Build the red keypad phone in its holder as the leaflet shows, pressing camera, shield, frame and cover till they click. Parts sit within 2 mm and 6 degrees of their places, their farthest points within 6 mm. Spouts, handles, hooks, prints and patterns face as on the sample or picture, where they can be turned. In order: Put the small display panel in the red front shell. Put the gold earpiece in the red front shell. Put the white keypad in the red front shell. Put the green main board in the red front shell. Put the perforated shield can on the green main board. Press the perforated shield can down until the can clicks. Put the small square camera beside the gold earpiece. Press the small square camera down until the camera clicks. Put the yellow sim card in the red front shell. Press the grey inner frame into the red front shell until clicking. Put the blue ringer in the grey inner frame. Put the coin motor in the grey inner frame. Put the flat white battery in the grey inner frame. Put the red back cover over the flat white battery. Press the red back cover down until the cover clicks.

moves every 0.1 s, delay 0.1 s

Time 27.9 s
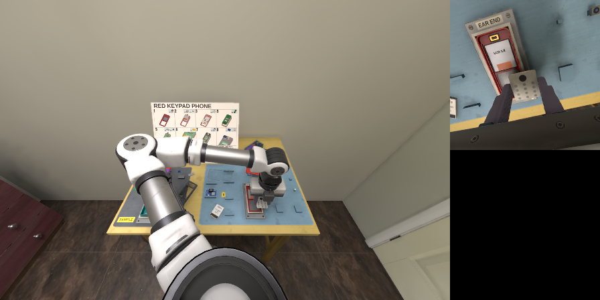C543 R533637323501600501600499497041e445568319 E500543

R489504500500498501500
R496501501500499501500
hold
hold
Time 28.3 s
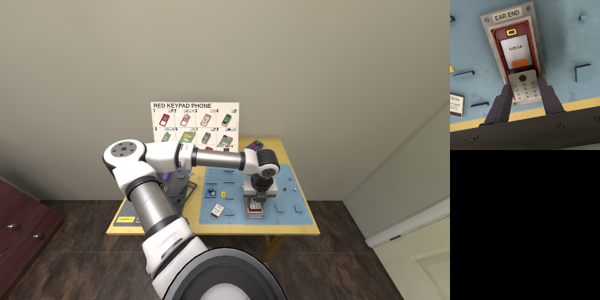C543 R529638324500600501600500500041e439569315 E500543

R500500500
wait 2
R500502500
R500503500
R500503500
R500503500
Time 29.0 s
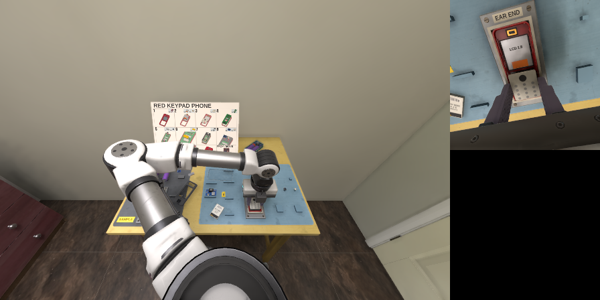C543 R529638324500600501600500500041e439569315 E500543

R500503500
R500502500500500500505
R500501500
hold
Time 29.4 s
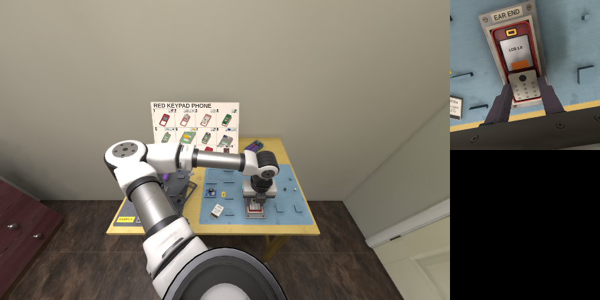C543 R529640324500600501600500500041e439570315 E500543

hold
hold
hold
R500498500
R500494500
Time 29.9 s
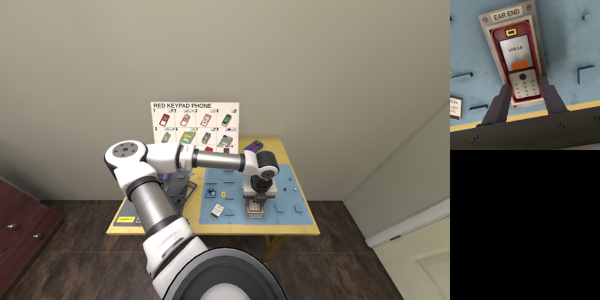C543 R529640324500600501600500500046e439570315 E500543

R499485500
R497477501500500500475
R488471505
R477469509
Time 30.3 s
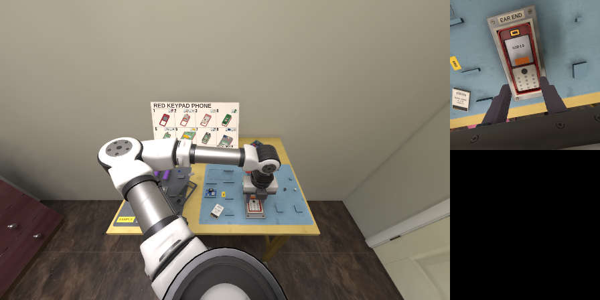C543 R528632324500600501600500499046e438566314 E500543

R464474512
R455482515e468500462
R450491517
R449497517
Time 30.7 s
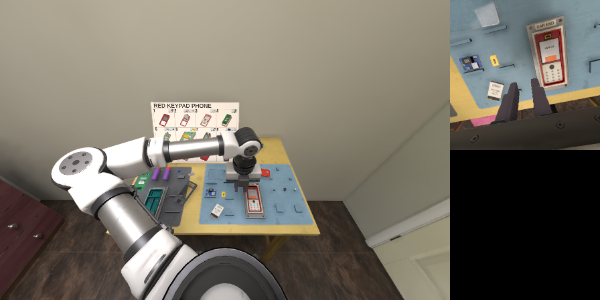C543 R511622330500600501600500499021e427563301 E500543

R449500517
R449500517
R449501517499499500500
R449501517
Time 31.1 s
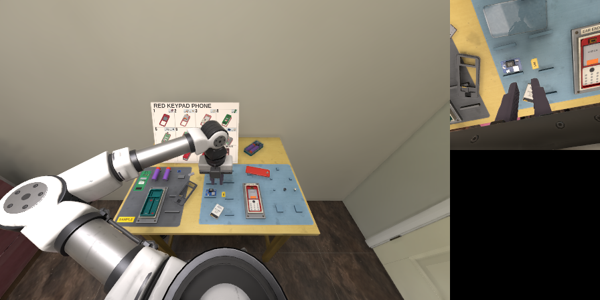C543 R489622337500600501600500500021e417566284 E500543

R449500518e490509476
R449500518e492507479
R449500517e494504482
R449500517
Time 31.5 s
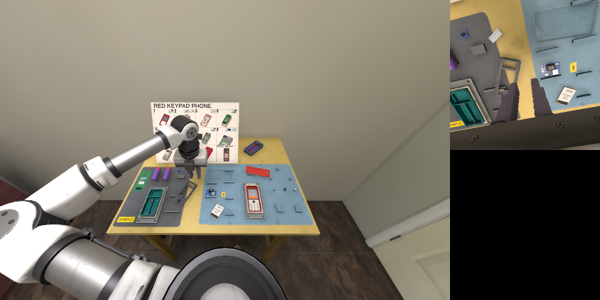C543 R466622345501600500600499500021e412569274 E500543

R449500518
R449501518
R449501517
R449501517
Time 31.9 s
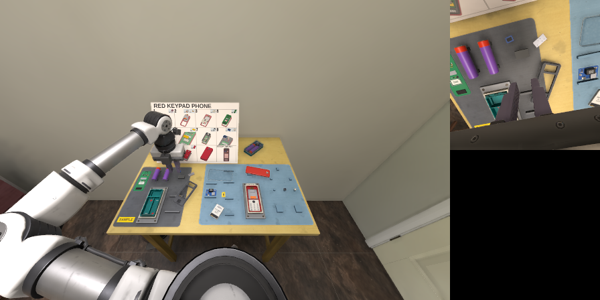C543 R444622353501600500600499500021e411570269 E500543

R449502517
R449507518
R449517518
R450526517
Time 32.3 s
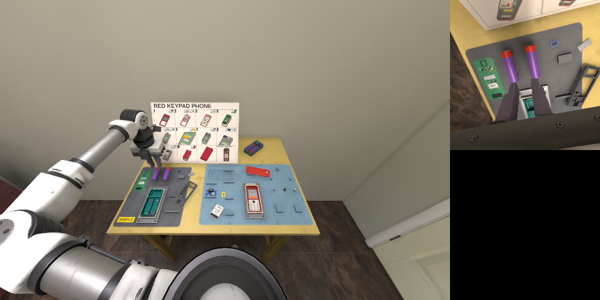C543 R421624360501600500600499500021e411571270 E500543

R455531516
R463530514
R476521509
R488511505
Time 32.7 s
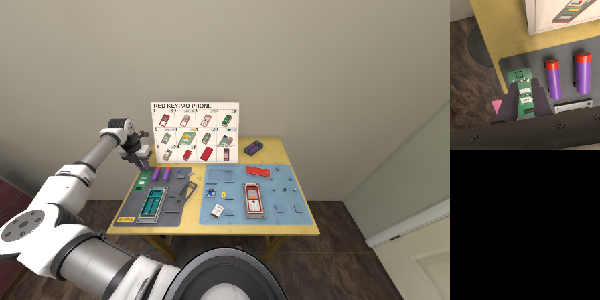C543 R403637366501600499600499501021e413577276 E500543

R496504502
hold
hold
R500500501
hold
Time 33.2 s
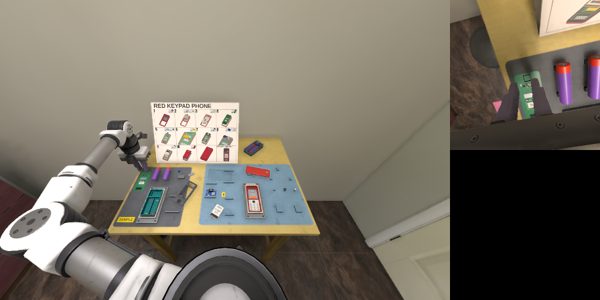C543 R401639367500600500600500501021e413578277 E500543

hold
R502503500
R503505500
R503506500501500500500
R502506500
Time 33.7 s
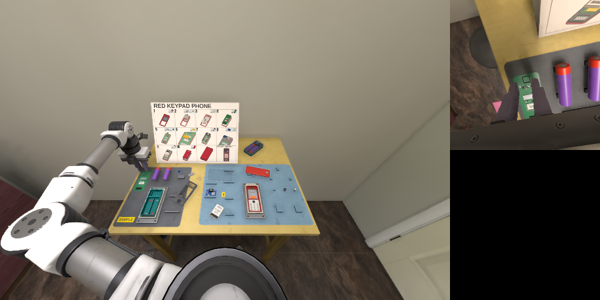C543 R402640367500600500600500501021e413579278 E500543

R501508499
R500509499
R500508500
R500505500
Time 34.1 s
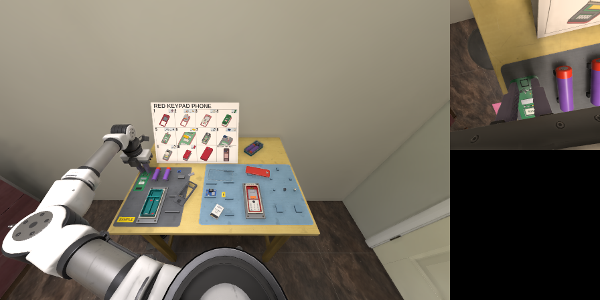C543 R403643367500600501600500501021e413581277 E500543

hold
R500501500
R500500500500500500490
hold
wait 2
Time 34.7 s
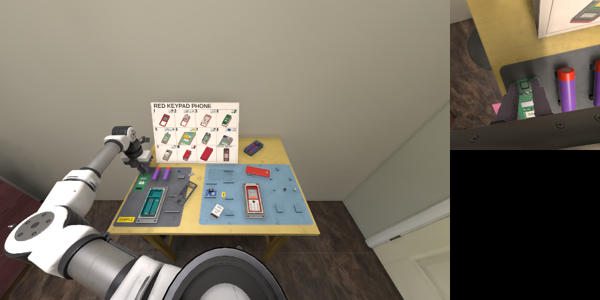C543 R402644367500600501600500501021e413581277 E500543

hold
hold
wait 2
R500498500
R501494500
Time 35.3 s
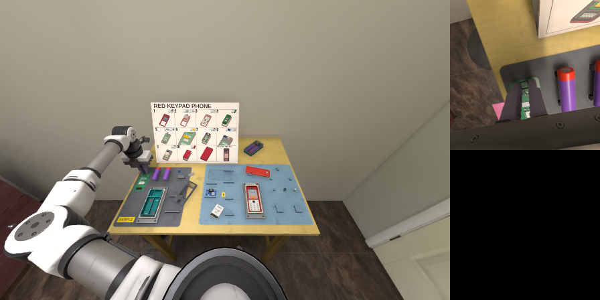C543 R402644367500600501600500501012e413581277 E500543

R503485500
R508476498
R521469495
R534466493
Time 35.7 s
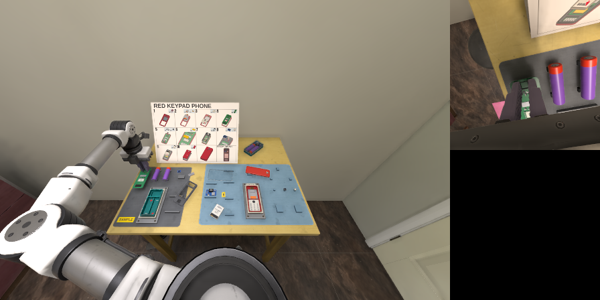C543 R405637366500600501600500501012e413578276 E500543

R545467492
R551472491
R554482489
R555491489
